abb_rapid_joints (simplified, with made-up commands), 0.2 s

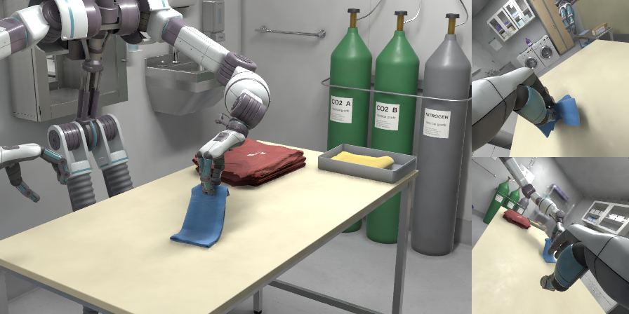R joints 45 77 -42 67 153 -79 -103, 577 -609 184, 18 47 -87, 30 81 50, 60, tips 21 18 153, 30 98 155, 6 98 155. L joints 82 7 -75 57 99 -50 -50, 794 -231 131, 2 -20 -98, -10 97 -20, 4, tips 21 -39 154, 30 -62 155, 6 -65 155. Torso joints 529. Base. Camera 2035 -1505 764, -64 71 -29, 74 67 0
T_ROB_R: MoveAbsJ [44.6,77.3,-42.3,67.3,153.2,-78.5,-102.6], v10, fine, tool0;
T_ROB_R: g_MoveTo 59.9;
T_ROB_R: Set_thumb [21.0,17.7,153.3];
T_ROB_R: Set_index [30.1,97.8,154.5];
T_ROB_R: Set_middle [5.7,98.1,154.6];
T_ROB_L: MoveAbsJ [82.3,6.7,-74.9,57.2,99.0,-50.4,-49.5], v10, fine, tool0;
T_ROB_L: g_MoveTo 3.9;
T_ROB_L: Set_thumb [21.4,-39.3,154.1];
T_ROB_L: Set_index [29.7,-62.1,154.6];
T_ROB_L: Set_middle [6.2,-65.1,154.7];
Set_torso [529.2];
Set_base [0.0,0.0,0.0];

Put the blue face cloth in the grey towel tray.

T_ROB_R: MoveAbsJ [44.6,77.4,-42.3,67.4,153.2,-78.5,-102.6], v10, fine, tool0;
T_ROB_R: g_MoveTo 60.0;
T_ROB_R: Set_thumb [21.2,18.1,153.3];
T_ROB_R: Set_index [30.0,98.0,154.5];
T_ROB_R: Set_middle [5.8,97.5,154.5];
T_ROB_L: MoveAbsJ [83.9,8.5,-75.1,59.9,100.5,-50.0,-47.7], v150, fine, tool0;
T_ROB_L: g_MoveTo 0.0;
T_ROB_L: Set_thumb [23.5,-62.5,147.2];
T_ROB_L: Set_index [29.1,-51.3,149.6];
T_ROB_L: Set_middle [6.3,-59.3,151.9];
